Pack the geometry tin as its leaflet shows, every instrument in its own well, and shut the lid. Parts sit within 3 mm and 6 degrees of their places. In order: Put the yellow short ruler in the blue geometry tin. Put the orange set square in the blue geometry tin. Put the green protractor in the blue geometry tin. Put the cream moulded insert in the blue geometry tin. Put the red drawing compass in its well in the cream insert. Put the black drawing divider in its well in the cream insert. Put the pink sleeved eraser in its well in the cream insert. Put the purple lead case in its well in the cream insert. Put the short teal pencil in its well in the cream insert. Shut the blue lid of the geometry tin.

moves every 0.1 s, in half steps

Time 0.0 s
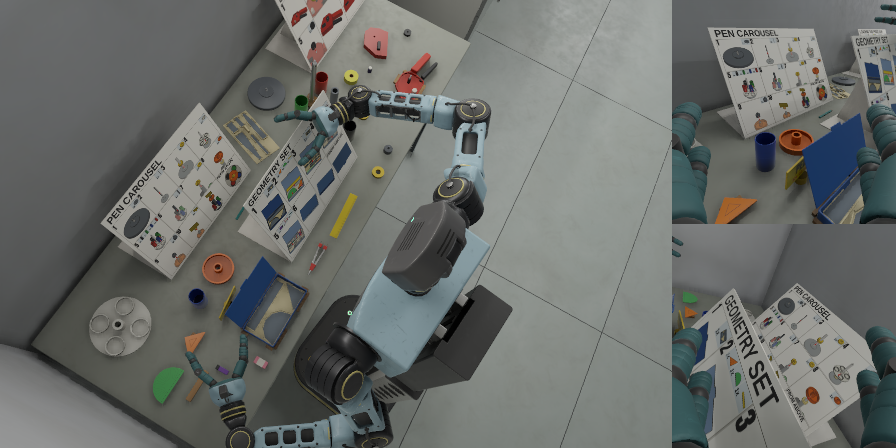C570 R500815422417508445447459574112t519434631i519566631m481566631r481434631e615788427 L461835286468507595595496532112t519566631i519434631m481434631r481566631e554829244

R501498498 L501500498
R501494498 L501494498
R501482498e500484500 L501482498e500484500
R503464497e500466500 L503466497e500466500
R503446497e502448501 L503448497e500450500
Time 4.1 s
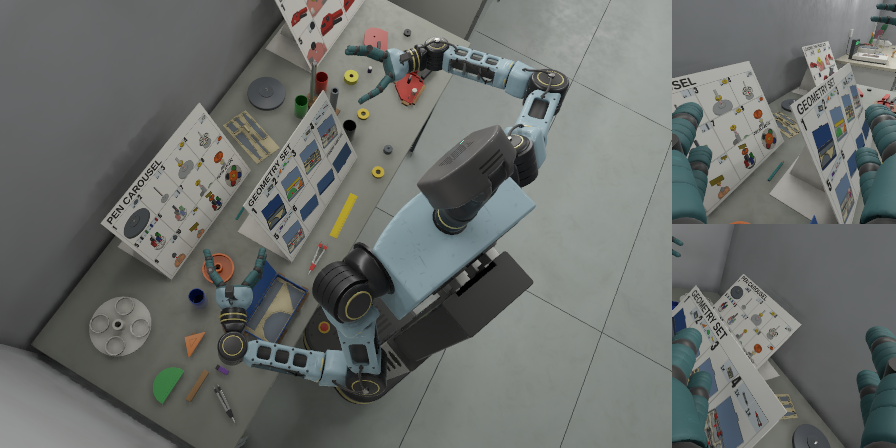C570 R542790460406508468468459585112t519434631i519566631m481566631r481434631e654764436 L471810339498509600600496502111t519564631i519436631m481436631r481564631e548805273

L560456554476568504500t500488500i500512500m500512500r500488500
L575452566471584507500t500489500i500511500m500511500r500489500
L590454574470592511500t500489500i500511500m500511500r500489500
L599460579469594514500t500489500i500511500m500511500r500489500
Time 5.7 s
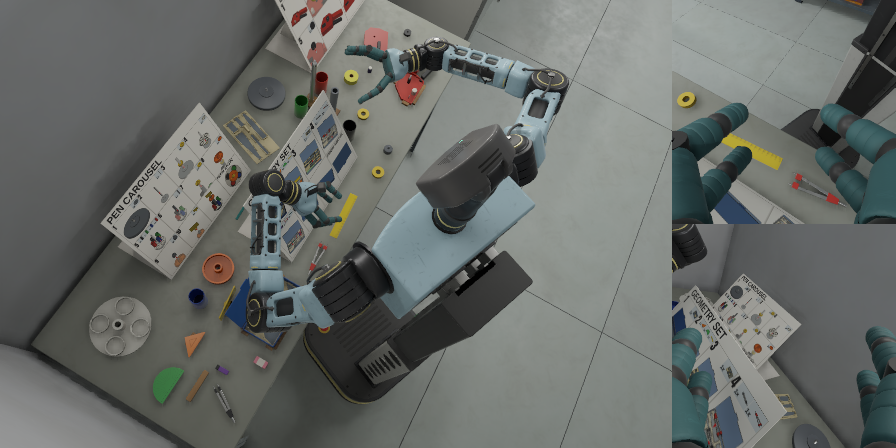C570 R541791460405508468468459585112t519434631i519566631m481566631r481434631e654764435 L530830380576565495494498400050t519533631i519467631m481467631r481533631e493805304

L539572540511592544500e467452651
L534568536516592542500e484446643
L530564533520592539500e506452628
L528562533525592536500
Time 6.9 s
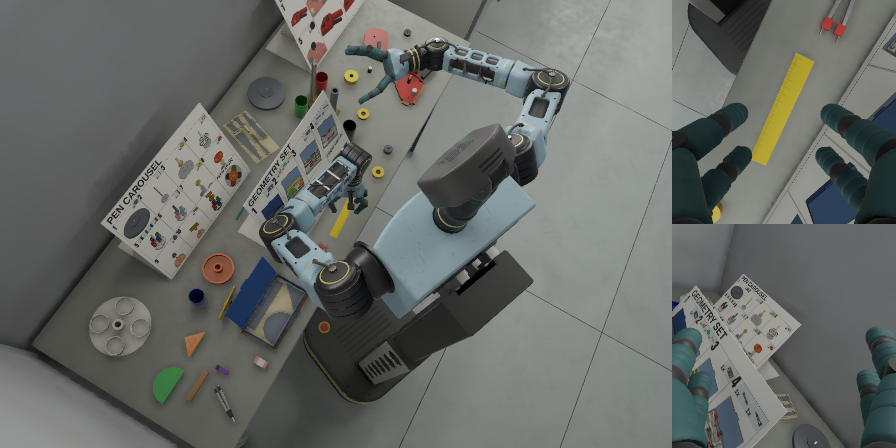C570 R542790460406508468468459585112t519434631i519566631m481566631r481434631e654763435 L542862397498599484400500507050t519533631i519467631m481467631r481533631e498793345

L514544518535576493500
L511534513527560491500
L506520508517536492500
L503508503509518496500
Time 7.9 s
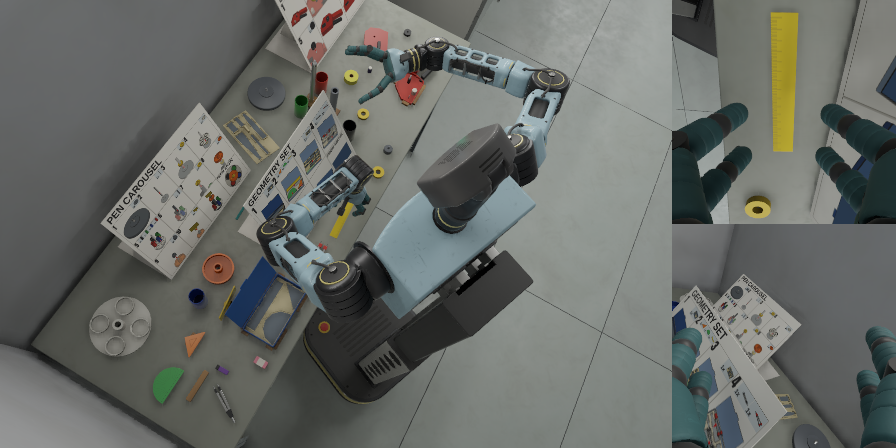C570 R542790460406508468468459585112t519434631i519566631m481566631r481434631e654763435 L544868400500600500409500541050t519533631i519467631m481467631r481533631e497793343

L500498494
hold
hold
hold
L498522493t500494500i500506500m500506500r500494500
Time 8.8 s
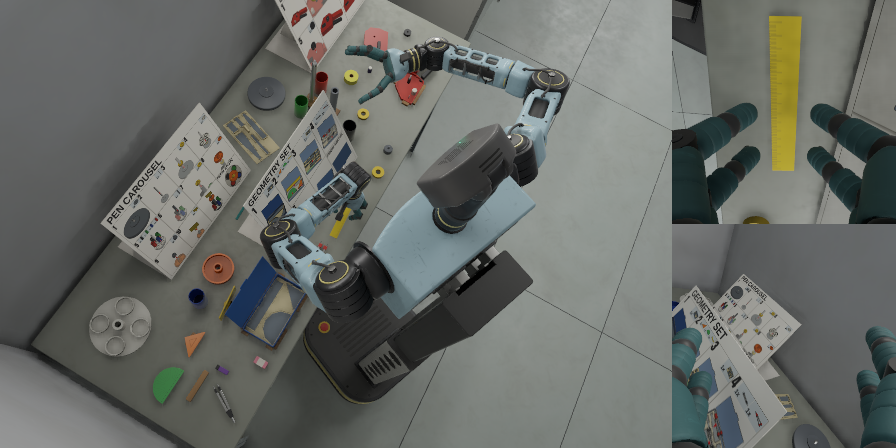C570 R542790460406508468468459585112t519434631i519566631m481566631r481434631e654763435 L543876399500600500409500541034t519526631i519475631m481475631r481525631e499796342

L498548493t500491498i500513497m500513497r500487497
L499532496t500498501i500500501m500500501r500500501
L501522496t500494498i500510497m500510497r500490497
L501512498t500502501i500496501m500496501r500504501
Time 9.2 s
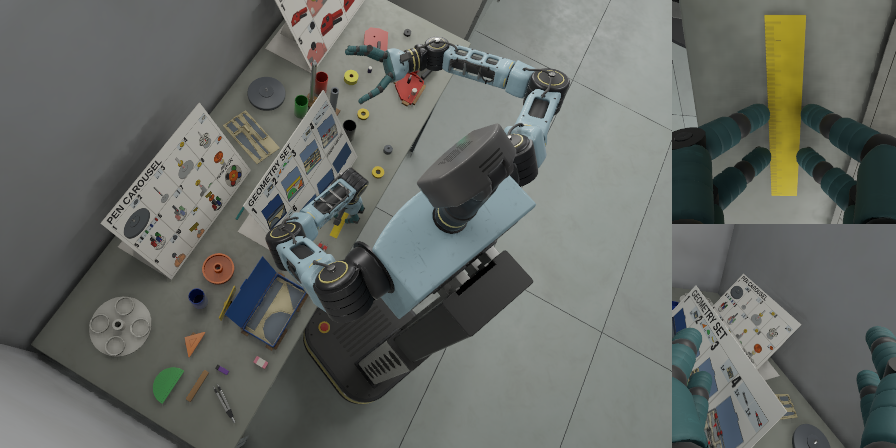C570 R542790460406508468468459585112t519434631i519566631m481566631r481434631e654763435 L543883398500600500409501541019t519519630i519483630m481483630r481517630e502797341

hold
Li500494502m500494502r500506502
hold
hold
hold
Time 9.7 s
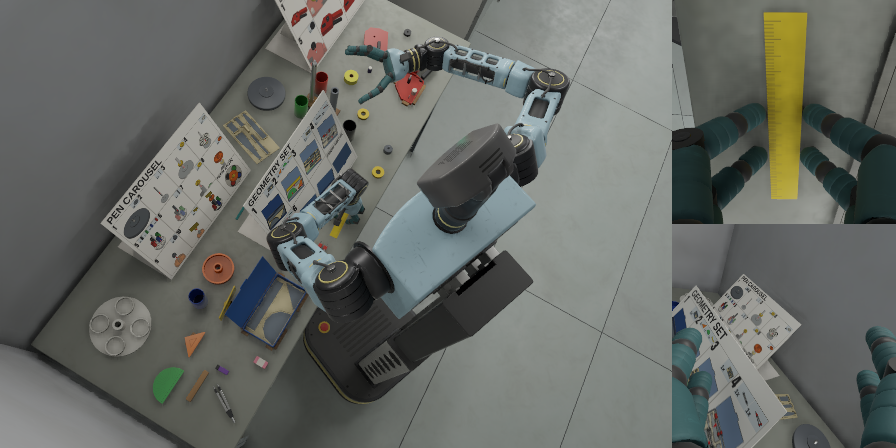C570 R542790460406508468468459585112t519434631i519566631m481566631r481434631e654763435 L543884398500600500409500541025t519521631i519479631m481479631r481521631e502798341

L499502496
L499504496
L499506496
L501506498
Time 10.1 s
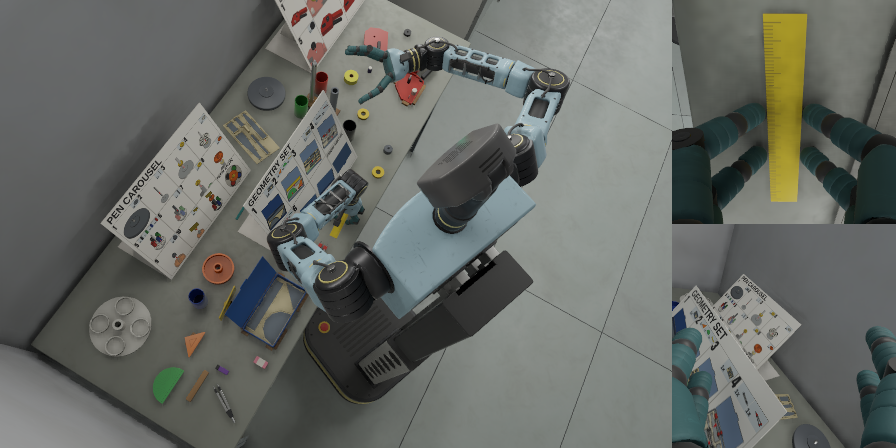C570 R542790460406508468468459585112t519434631i519566631m481566631r481434631e654763435 L543885398500600500409500541025t519521631i519479631m481479631r481521631e502798341

L501498498
hold
hold
hold
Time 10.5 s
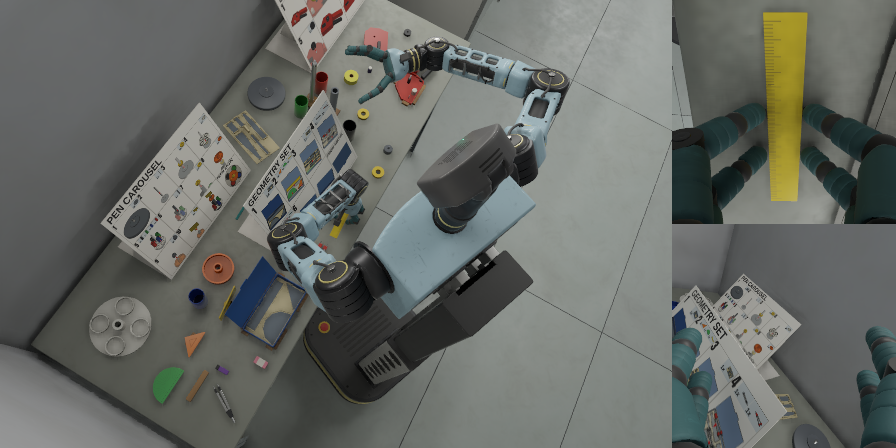C570 R542790460406508468468459585112t519434631i519566631m481566631r481434631e654764435 L543885398500600500409500541025t519521631i519479631m481479631r481521631e503798341

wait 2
Lt500497500i500503500m500503500r500497500
Lt500496500i500505500m500505500r500495500
Lt500496500i500505500m500505500r500495500
Lt500496500i500505500m500505500r500495500
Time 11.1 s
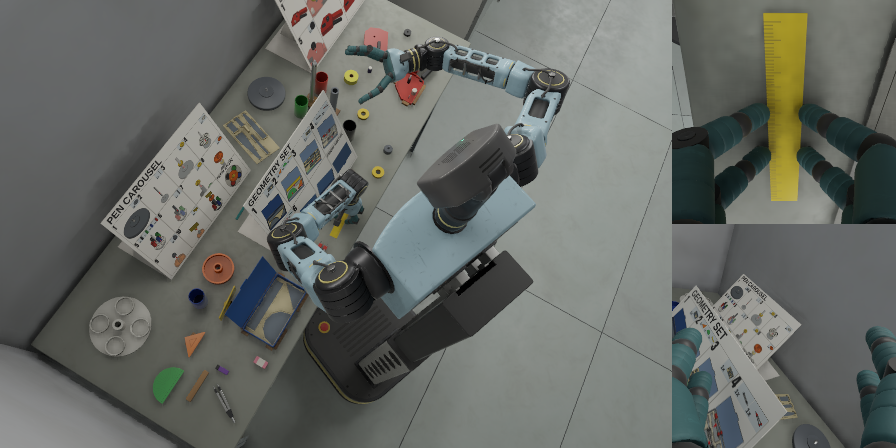C570 R542790460406508468468459585112t519434631i519566631m481566631r481434631e654763435 L543885398500600500409500541018t519517631i519483631m481483631r481517631e503798341

Lt500496500i500505500m500505500r500495500
Lt500496500i500505500m500505500r500495500
Lt500496500i500505500m500505500r500495500
Lt500496500i500505500m500505500r500495500
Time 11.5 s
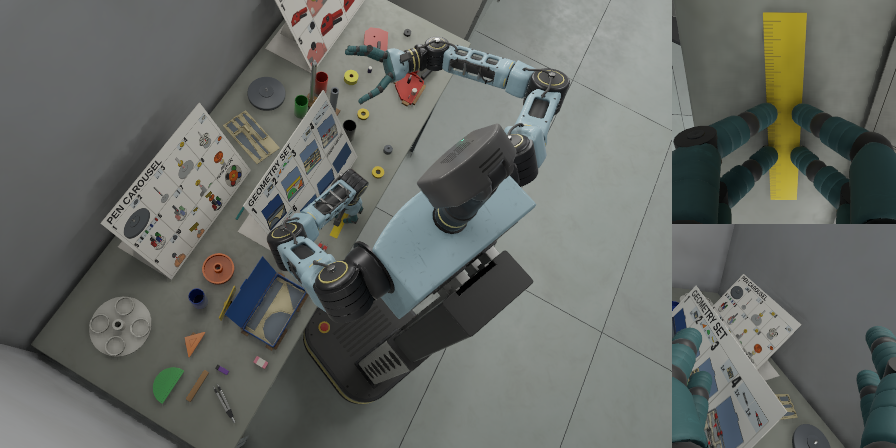C570 R542790460406508468468459585112t519434631i519566631m481566631r481434631e654763435 L543884398500600500409500541008t519512631i519488631m481488631r481512631e502798341

Lt500498500i500501500m500501500r500499500
Lt500497499i500505498m500505498r500495498
Lt500494497i500510495m500510495r500490495
Lt500492496i500514493m500514493r500486493
Lr500486494
Li500514494m500514494
hold
L499504498
L499508498
L499512496
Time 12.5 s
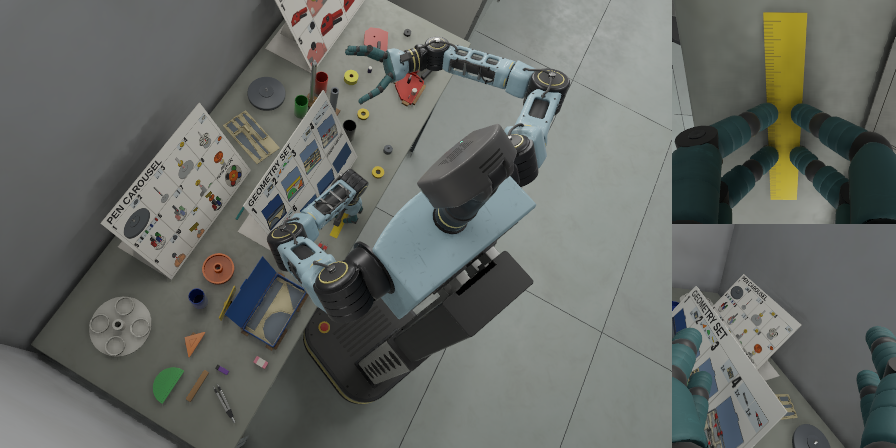C570 R542790460406508468468459585112t519434631i519566631m481566631r481434631e654763435 L543884398501600500409500541008t519512631i519488631m481488631r481512631e502798341

hold
hold
L499506498
L499498496
L499484496
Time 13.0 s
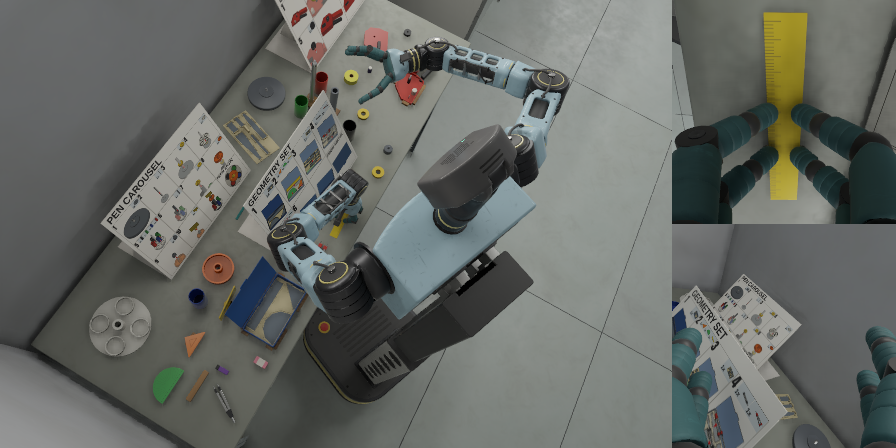C570 R542791460406508468468459585112t519434631i519566631m481566631r481434631e654764435 L543884398500600500409500541008t519512631i519488631m481488631r481512631e502798341

L500468494500496500500
L497446489500490500500
L493440479503478497500
L484446467504462493500
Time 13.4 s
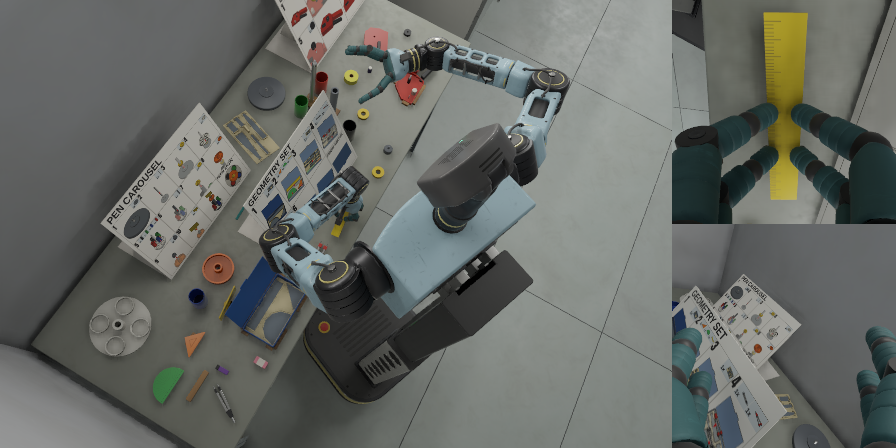C570 R542790460406508468468459585112t519434631i519566631m481566631r481434631e654763435 L543878397501600501407500537008t519512631i519488631m481488631r481512631e498797340

L481460457505448491500
L478470451505440489500
L477476448505438489500
L477480446507438489500
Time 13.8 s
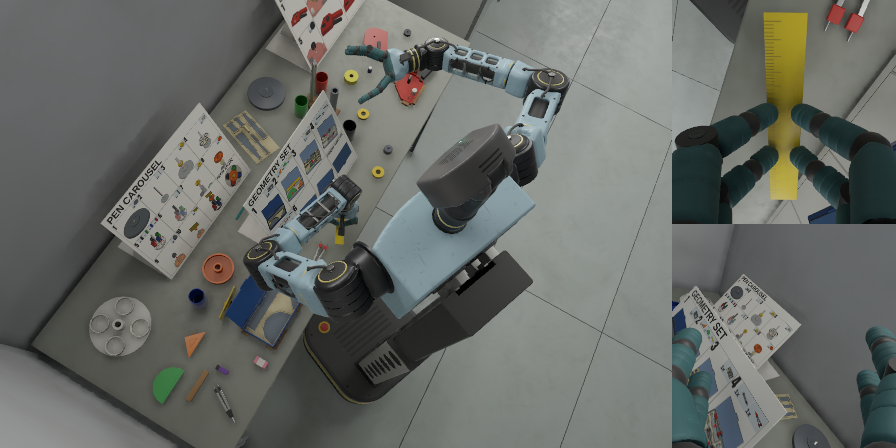C570 R542790460406508468468459585112t519434631i519566631m481566631r481434631e654763435 L539871389506600506400506502008t519512631i519488631m481488631r481512631e490798329

L477482448507438489500
L477484446509438490500
L477486448508436492500
L477488448508436492500
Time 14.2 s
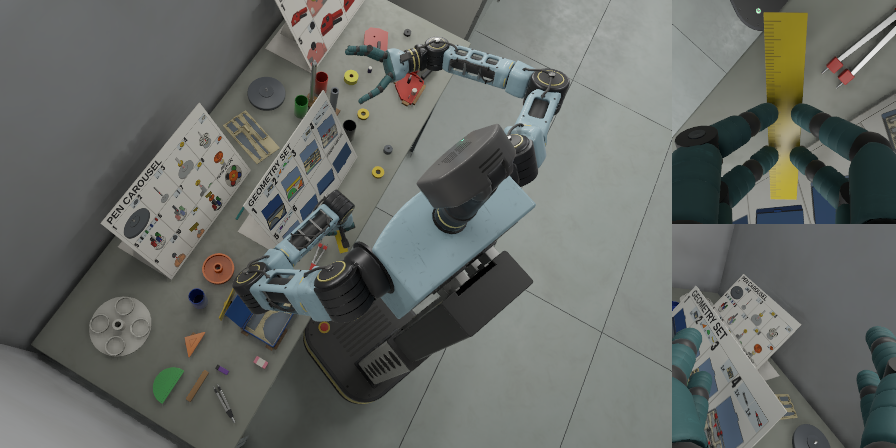C570 R542790460406508468468459585112t519434631i519566631m481566631r481434631e654763435 L536868381508599513406512468008t519512631i519488631m481488631r481512631e485799316

L477490448508436492500
L476490450508438492500
L475492448508438494500
L474492449508438494500
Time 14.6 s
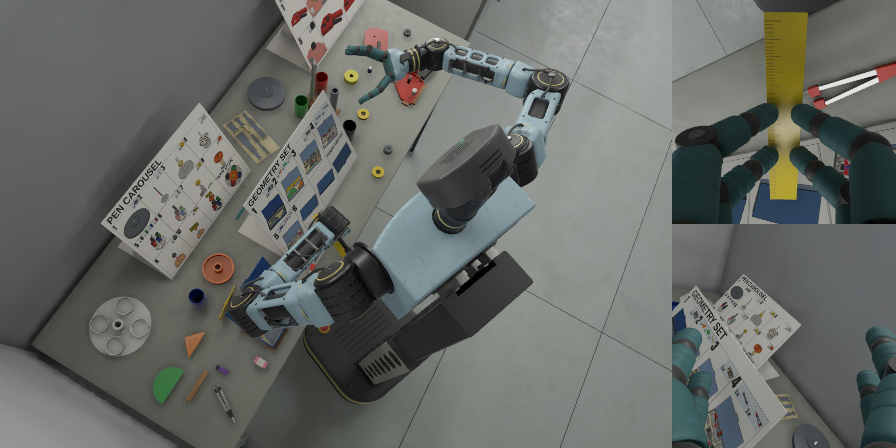C570 R542790460406508468468459585112t519434631i519566631m481566631r481434631e654764435 L532867373506598521424518437008t519512631i519488631m481488631r481512631e484799303

L474494449509438496500
L474494449509438496500
L474496449509438496500
L474496449509438496500e502486440
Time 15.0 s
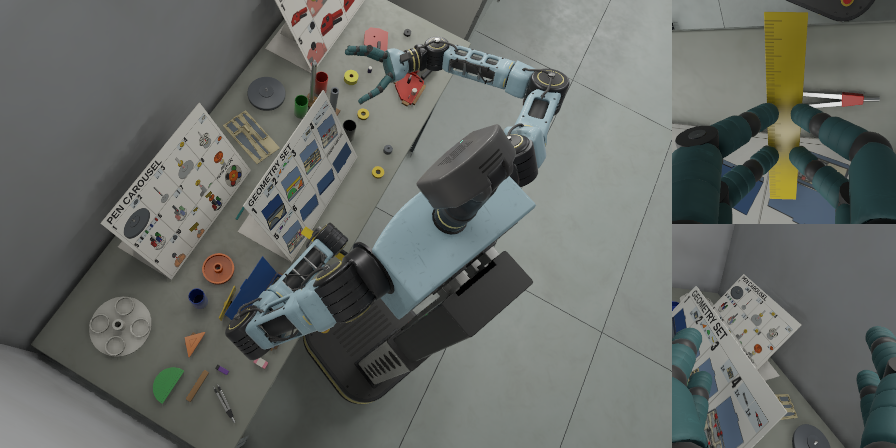C570 R542790460406508468468459585112t519434631i519566631m481566631r481434631e654764435 L527866365500596527452523416008t519512631i519488631m481488631r481512631e484797291

L474498451509438496500e503484443
L474498449509438496500e505484445
L472500449511438497500e508482446
L470500450511438499500
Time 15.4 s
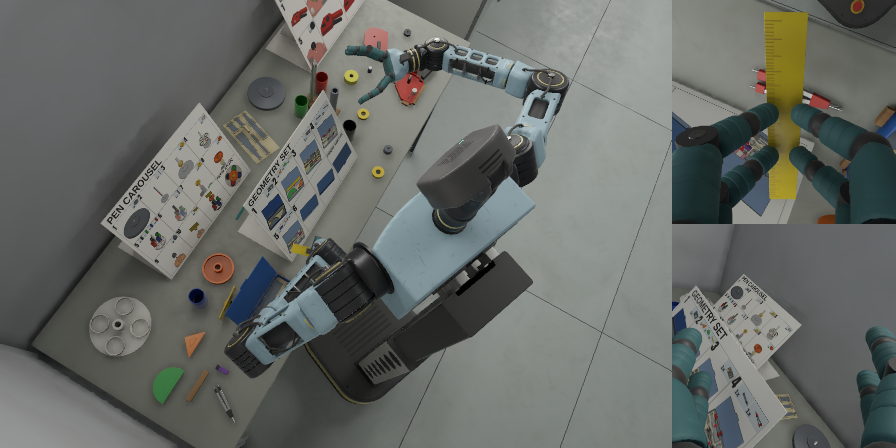C570 R542790460406508468468459585112t519434631i519566631m481566631r481434631e654764435 L523865357492595531485529406008t519512631i519488631m481488631r481512631e484794281

L467502447511438499500
L463502446511438499500
L459504445511438499500
L455504444511440499500
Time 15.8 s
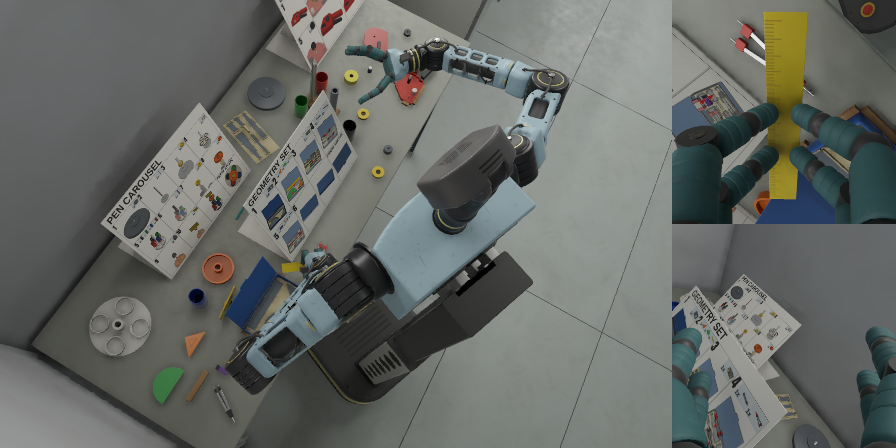C570 R542790460406508468468459585112t519434631i519566631m481566631r481434631e654764435 L516866349482593531519535408008t519512631i519488631m481488631r481512631e486790273

L451506443511440499500
L448508440511440499500
L444508439511440499500
L440510438510442501500
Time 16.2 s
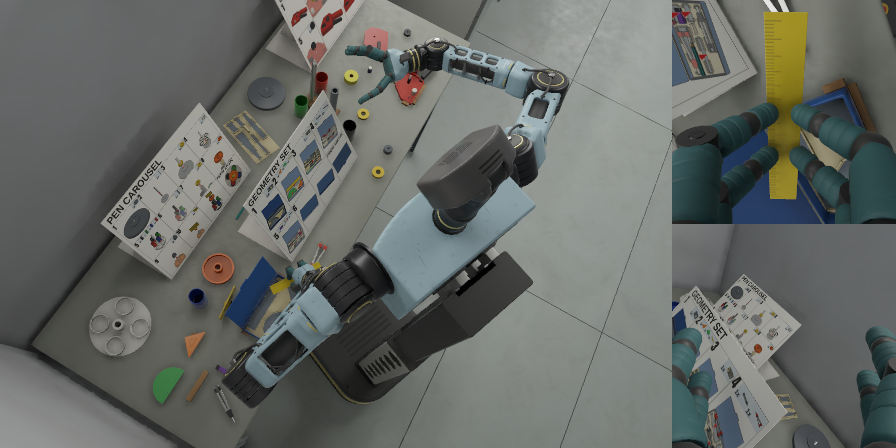C570 R542790460406508468468459585112t519434631i519566631m481566631r481434631e654764435 L507867339472592529549539422008t519512631i519488631m481488631r481512631e485785266

L438510438512444501500
L438512438512446501500
L438512439512450501500
L443512445510456501500
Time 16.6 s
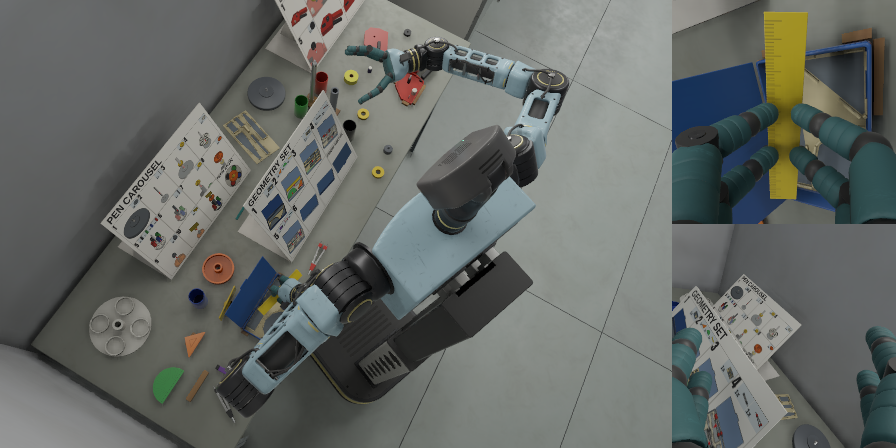C570 R542790460406508468468459585112t519434631i519566631m481566631r481434631e654764435 L497869329464590525569544443008t519512631i519488631m481488631r481512631e484778262

L449510453510464503500
L460508464508472502500
L474506474506480502500
L485502486
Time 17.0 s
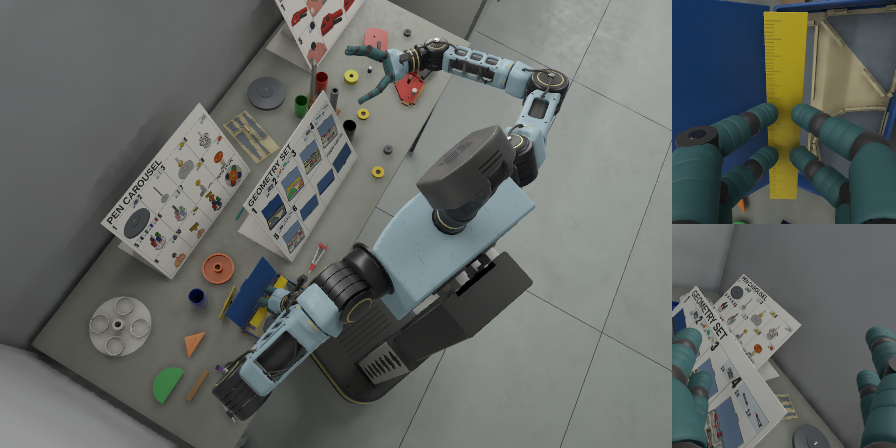C570 R541790459406508468468459585112t519434631i519566631m481566631r481434631e654764435 L490870324459588523577547457008t519512631i519488631m481488631r481512631e483773260

hold
L499500498
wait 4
L502500499
hold
hold
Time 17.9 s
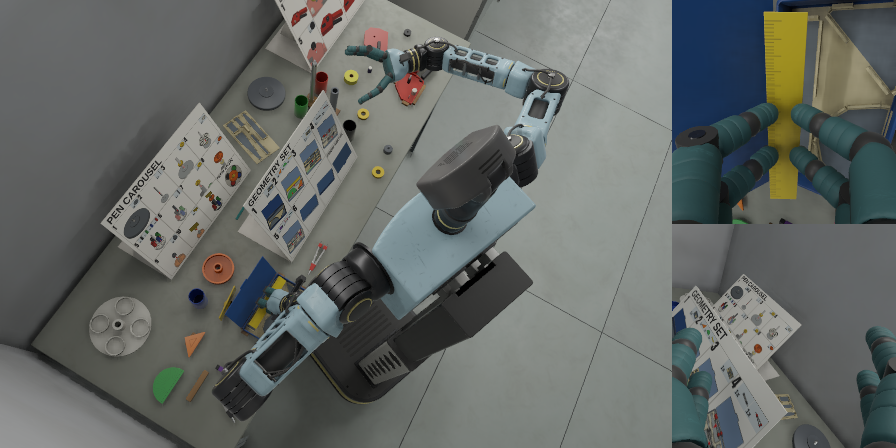C570 R542790459406508468468459585112t519434631i519566631m481566631r481434631e654764435 L489871323459588523577547458008t519512631i519488631m481488631r481512631e483773260

L494520500
L487540503
L487550503e509532511
L492546500
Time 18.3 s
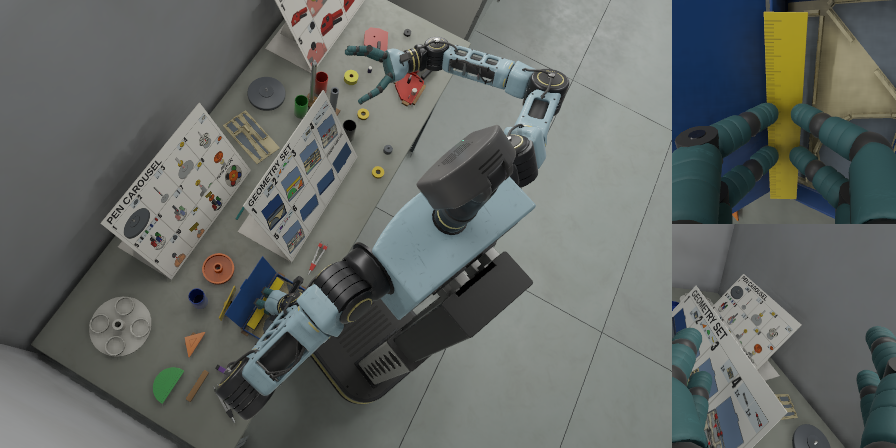C570 R542790459406508468468459585112t519434631i519566631m481566631r481434631e654764435 L488877324459588523577547458008t519512631i519488631m481488631r481512631e484776261

L498536499
L502526499
L502514499
hold
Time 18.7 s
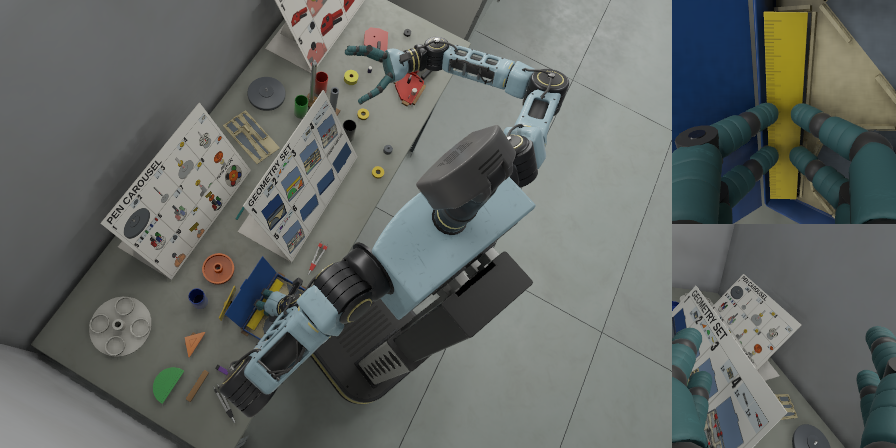C570 R542790459406508468468459585112t519434631i519566631m481566631r481434631e654764435 L488881324459588523577547458008t519512631i519488631m481488631r481512631e485780262

L501502498
hold
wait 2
Lt500493498i500512495m500512495r500488495
Lt500497499i500505497m500505497r500494497
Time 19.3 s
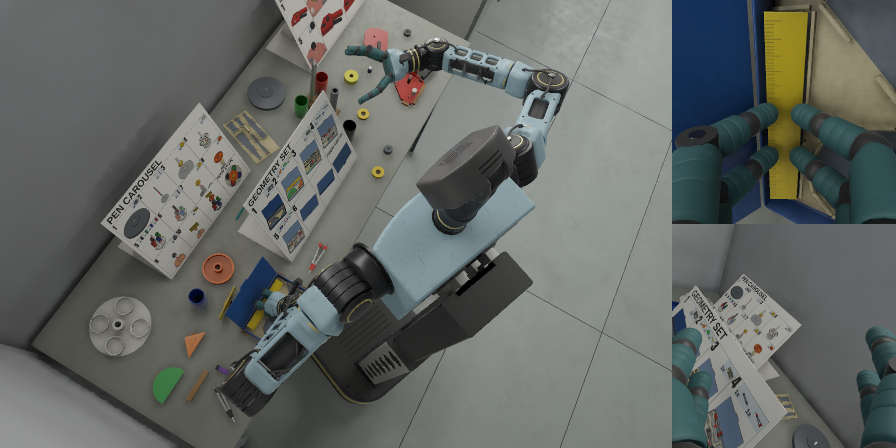C570 R542790460406508468468459585112t519434631i519566631m481566631r481434631e654764435 L487881324459588523577547458008t519512631i519488631m481488631r481512631e485780262

Lt500503500i500498499m500498499r500502499
Lt500505500i500495500m500495500r500505500
Li500494500m500494500r500505500
Lm500496500
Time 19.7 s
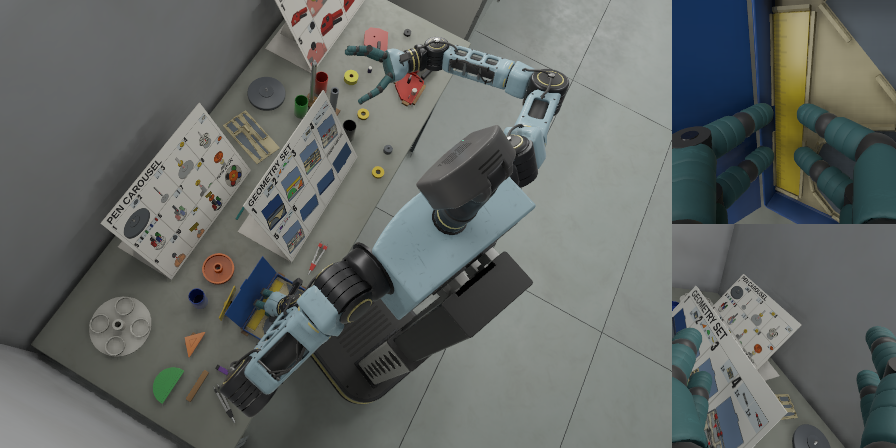C570 R542790460406508468468459585112t519434631i519566631m481566631r481434631e654764435 L487881324459588523577547458017t519517631i519484631m481484631r481516631e485780262

L501494498i500498500m500498500
L501486498
L503470497
L507452496
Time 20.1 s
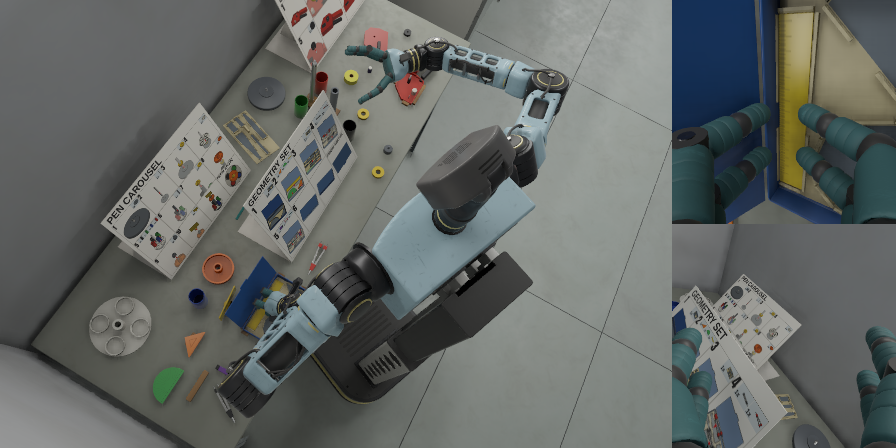C570 R542790460406508468468459585112t519434631i519566631m481566631r481434631e654764435 L488878324459588523577547458018t519517631i519483631m481483631r481517631e485779261

L510442494
L510444492
L510458494
L505476495
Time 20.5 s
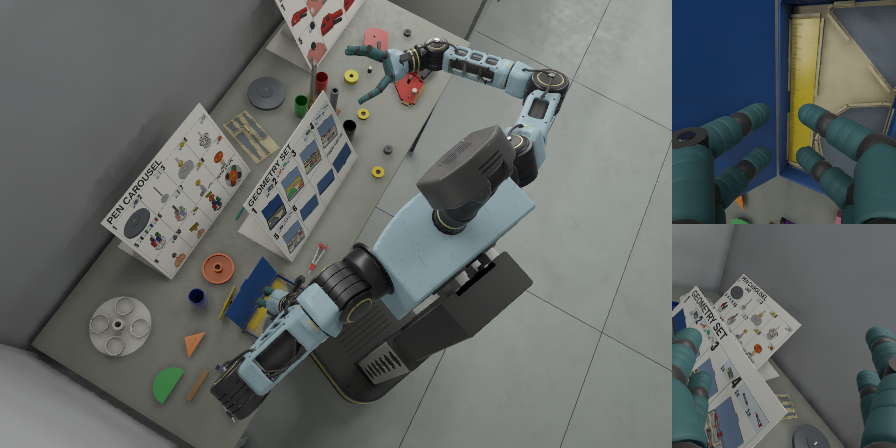C570 R542790459406508468468459585112t519434631i519566631m481566631r481434631e654764435 L489870323459588523577547458018t519517631i519483631m481483631r481517631e482772260

hold
hold
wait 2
Le515506490
L502500499e529510477
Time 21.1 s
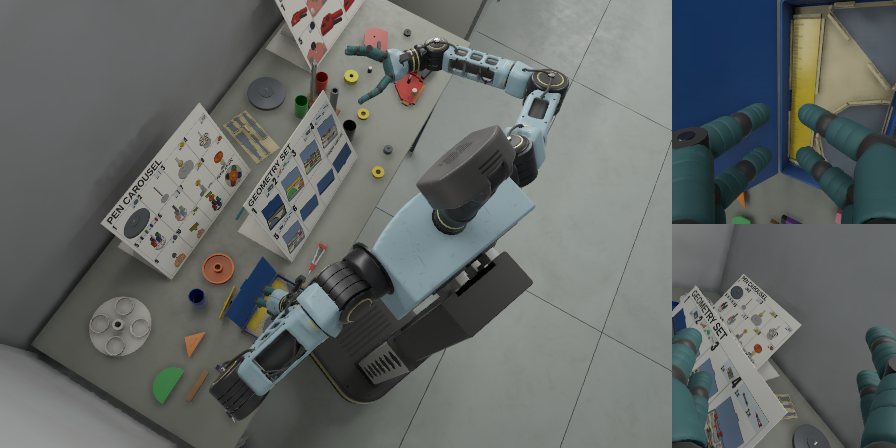C570 R541790460406508468468459585112t519434631i519566631m481566631r481434631e654764435 L489869323459588523577547458018t519517631i519483631m481483631r481517631e482772260

L502500499e547516465
Le559518458
Le575522452
Le592526451
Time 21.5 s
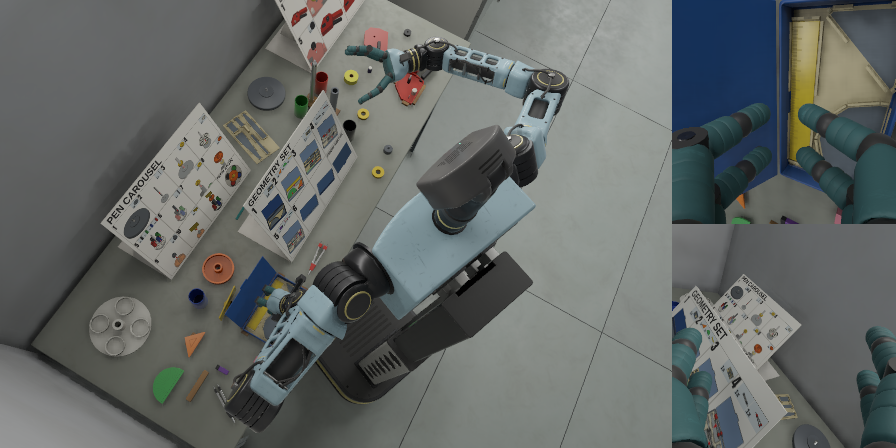C570 R542790459406508468468459585112t519434631i519566631m481566631r481434631e654764435 L490869323459588523578547458018t519517631i519483631m481483631r481517631e490774254

Le609530451
Le624532457
L499498496499498502500e638534465
Le649536479
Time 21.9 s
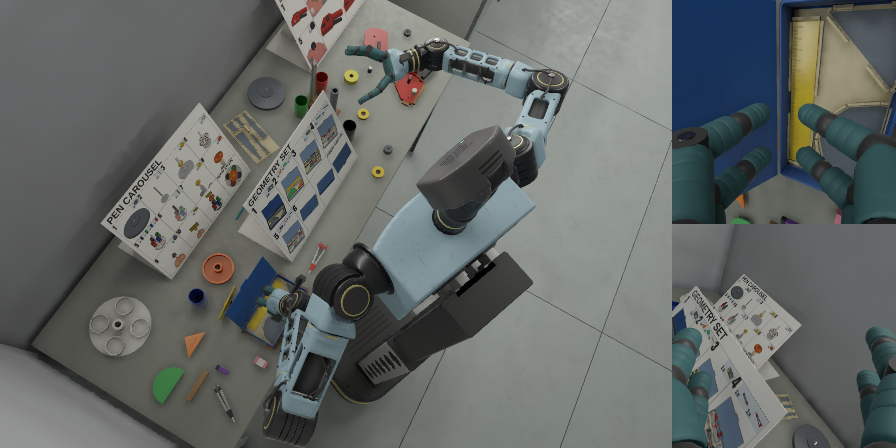C570 R542790459406508468468459585112t519434631i519566631m481566631r481434631e654764435 L489869323459589523578547458019t519517631i519483631m481483631r481518631e509779246

Le657536495
Le657534510
L501500498e656532528
Le650530543
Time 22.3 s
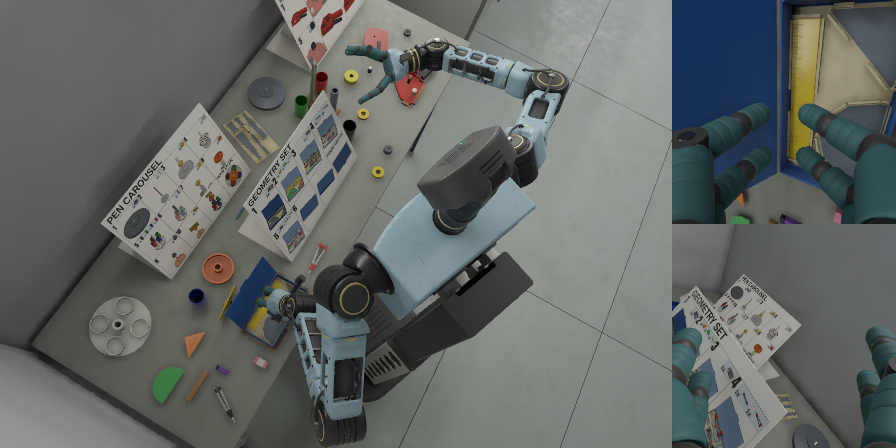C570 R542790459406508468468459585112t519434631i519566631m481566631r481434631e654764436 L489869323459588522578547458019t519517631i519483631m481483631r481518631e534785247

L501500498e624522546
Le578514534
hold
hold
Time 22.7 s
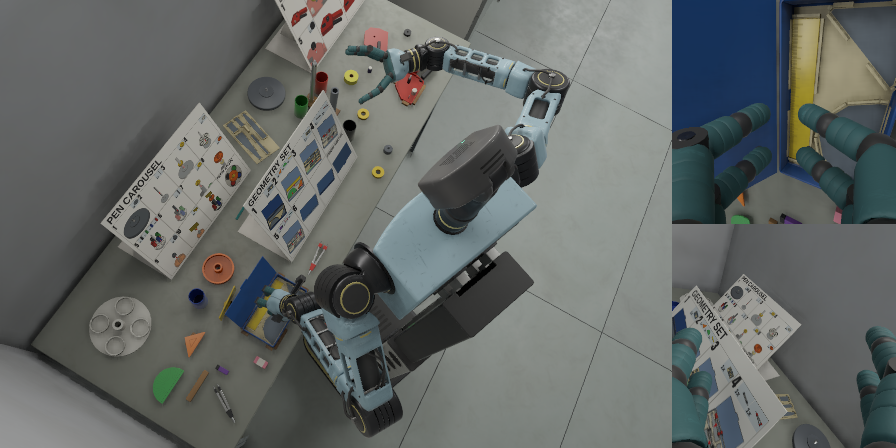C570 R542790460405508468468459585112t519434631i519566631m481566631r481434631e654764436 L489869323459588522578547458019t519517631i519483631m481483631r481518631e550788252

hold
hold
hold
L491476489495500495500t500511500i500489500m500489500r500511500
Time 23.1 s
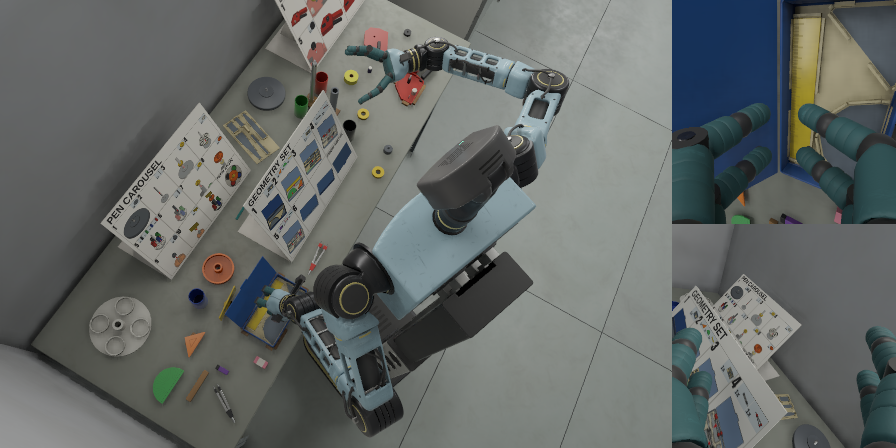C570 R542790460406508468468459585112t519434631i519566631m481566631r481434631e654764435 L489869323459588522578547458019t519517631i519483631m481483631r481518631e550788253

L479450480490498491500t500518500i500482500m500482500r500518500
L460422466486498484500t500515500
L445410458482498481500r500509500
L428410453481498478500i500496500m500496500
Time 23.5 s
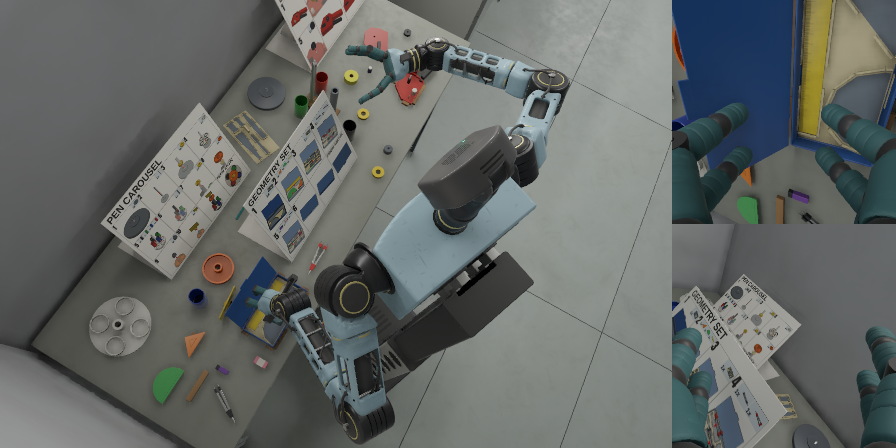C570 R542790460406508468468459585112t519434631i519566631m481566631r481434631e654764435 L484859318465592516581539456052t519534631i519466631m481467631r481534631e543785248

L414420452482500476500e418502488
L400440450484500477500e422518506
L390462449485500477500e417524515
L385490450489500478500e408520518
